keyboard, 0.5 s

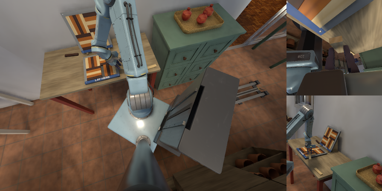R -188 605 472, 39 92 -2, 11 -3 99, 22. Camera 685, 0 93 37, 100 0 0

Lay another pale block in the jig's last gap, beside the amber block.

> a59 r15 w12 k3 e19 j6 x22
